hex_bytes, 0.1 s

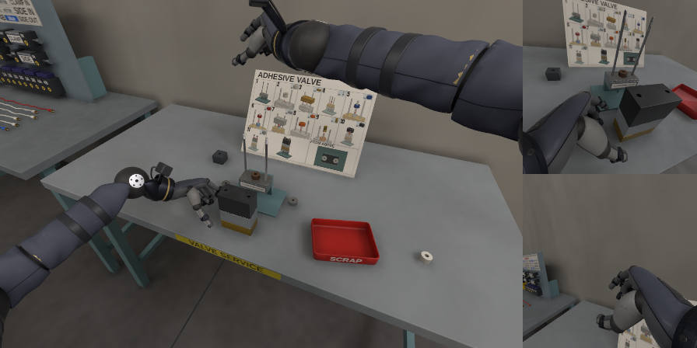R -44 128 598, -70 52 49, 22 -50 84, 35, tips 15 12 124, 15 81 125, 6 43 74, -10 40 66, -22 39 60. L -116 499 464, 65 71 -28, -39 -1 -92, 59, tips 15 4 125, 15 -98 126, 6 -43 74, -10 -40 66, -22 -39 60. Base. Head 16 39. Camera 536, 0 63 78, 100 0 0

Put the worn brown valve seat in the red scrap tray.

76B7C580E86077B881A1E80080080080080080080080080080080080080080080080080080080080080061C800800800800800800800800800800800800800800800800800800800800
